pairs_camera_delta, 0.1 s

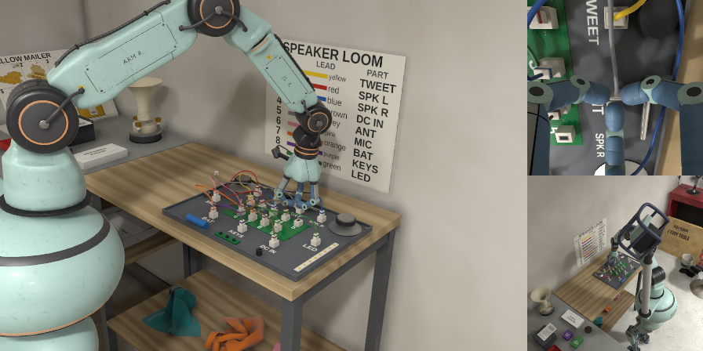R 83 77 1305, -13 87 48, 94 -4 33, 9, tips 0 -14 133, 12 8 133, -9 5 130. Base. Camera 603, 2 -92 -39

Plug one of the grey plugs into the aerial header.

position x=+3 y=-1 z=-3 rotation rx=-0.6 ry=+0.3 rz=-0.7 grip=-9 thumb thumb_x=+0 thumb_y=+3 thumb_z=-2 index index_x=-3 index_y=-3 index_z=-2 middle middle_x=+1 middle_y=+0 middle_z=+0 | base forward=+0 left=+0 turn_left=+0.0
